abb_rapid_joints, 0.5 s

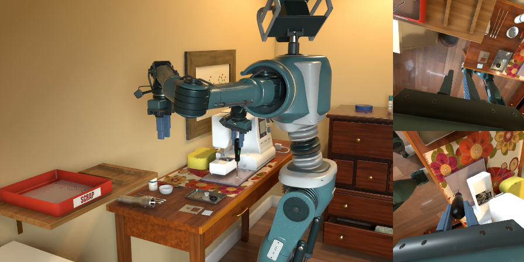R joints 86 42 -106 134 -112 93 -164, 313 -178 956, 12 -23 -97, 97 -17 16, 25. L joints 91 77 -79 123 97 -99 46, 359 328 1095, 1 0 -100, 1 -100 0, 24. Torso joints 470. Base. Camera -365 1397 1382, 48 -85 -21, -87 -49 -2
T_ROB_R: MoveAbsJ [85.9,42.2,-106.4,134.4,-111.6,92.7,-164.2], vmax, fine, tool0;
T_ROB_R: g_MoveTo 25.3;
T_ROB_L: MoveAbsJ [90.9,77.2,-79.0,122.6,96.5,-99.4,46.3], vmax, fine, tool0;
T_ROB_L: g_MoveTo 24.3;
Set_torso [469.7];
Set_base [0.0,0.0,0.0];

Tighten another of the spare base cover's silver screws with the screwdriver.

T_ROB_R: MoveAbsJ [85.1,42.3,-106.7,134.0,-112.6,92.5,-162.3], vmax, fine, tool0;
T_ROB_R: g_MoveTo 0.3;
T_ROB_L: MoveAbsJ [90.8,77.1,-79.0,122.5,96.5,-99.4,46.3], vmax, fine, tool0;
T_ROB_L: g_MoveTo 24.8;
Set_base [-0.2,-0.1,0.0];
